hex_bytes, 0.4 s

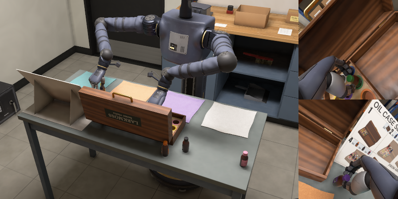R -307 1003 1584, 0 100 0, -58 0 -82, 12, tips 15 32 124, 24 60 126, 6 60 125, -10 43 56, -22 42 51. L 9 991 1344, 0 100 0, 61 0 80, 31, tips 15 -24 124, 23 -69 125, 6 -70 125, -10 -40 64, -22 -40 58. Base. Camera 1885, -1 56 83, 100 1 0

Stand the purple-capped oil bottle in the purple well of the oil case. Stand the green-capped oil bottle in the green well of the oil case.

7FD8027D0800800800FF98008008008008008008008008008008008008008008008017FF7C0800800800AD380080080080080080080080080080080780E7FA7FE80D800800800
